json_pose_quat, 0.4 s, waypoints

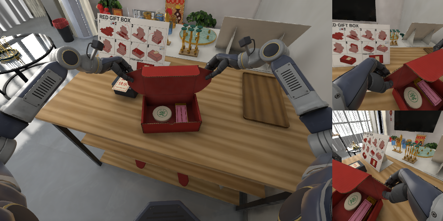R 610 -201 183, -11 63 -77, 98 17 0, 7, tips 15 36 125, 21 58 126, 4 58 126, -13 58 122, -28 59 109. L 609 116 184, -11 -63 -77, -98 18 0, 7, tips 15 -35 125, 21 -57 126, 4 -58 126, -13 -58 122, -28 -59 110. Base. Head -3 52. Camera 109 -4 594, 61 -3 -79, -5 -100 0
{"right": {"position": [0.610, -0.201, 0.183], "rotation": [0.261, -0.604, -0.720, -0.220], "gripper": 0.007, "thumb": [0.015, 0.036, 0.125], "index": [0.021, 0.058, 0.126], "middle": [0.004, 0.058, 0.126], "ring": [-0.013, 0.058, 0.122], "little": [-0.028, 0.059, 0.109]}, "left": {"position": [0.609, 0.116, 0.184], "rotation": [0.262, 0.602, -0.722, 0.219], "gripper": 0.007, "thumb": [0.015, -0.035, 0.125], "index": [0.021, -0.057, 0.126], "middle": [0.004, -0.058, 0.126], "ring": [-0.013, -0.058, 0.122], "little": [-0.028, -0.059, 0.110]}, "base": [0.000, 0.000, 0.000], "head": [-0.048, 0.907]}

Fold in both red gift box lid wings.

{"right": {"position": [0.605, -0.201, 0.183], "rotation": [0.247, -0.647, -0.682, -0.235], "gripper": 0.000, "thumb": [0.015, 0.044, 0.123], "index": [0.021, 0.052, 0.126], "middle": [0.004, 0.054, 0.125], "ring": [-0.013, 0.050, 0.122], "little": [-0.027, 0.051, 0.110]}, "left": {"position": [0.604, 0.115, 0.183], "rotation": [0.247, 0.649, -0.680, 0.235], "gripper": 0.000, "thumb": [0.015, -0.044, 0.124], "index": [0.021, -0.052, 0.126], "middle": [0.004, -0.052, 0.126], "ring": [-0.013, -0.050, 0.122], "little": [-0.028, -0.052, 0.109]}}
